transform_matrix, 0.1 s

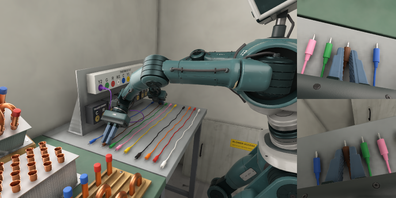R 568 -280 866, 0 -70 -71, -100 -1 0, 13. L 566 282 866, 0 71 -70, 100 0 0, 12. Base. Camera 118 815 1253, 42 -86 -30, -89 -45 2
right matrix: 0.006 -1.000 0.004 0.568 -0.711 -0.007 -0.703 -0.280 0.703 0.002 -0.711 0.866; gripper: 0.013
left matrix: -0.001 1.000 -0.001 0.566 0.701 0.002 0.713 0.282 0.713 0.000 -0.701 0.866; gripper: 0.012
base: 0.000 0.000 0.000

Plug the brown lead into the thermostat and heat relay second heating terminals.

right matrix: 0.010 -1.000 -0.002 0.566 -0.713 -0.005 -0.701 -0.281 0.701 0.008 -0.713 0.864; gripper: 0.000
left matrix: 0.003 1.000 -0.006 0.564 0.704 0.002 0.710 0.283 0.710 -0.006 -0.704 0.864; gripper: 0.000
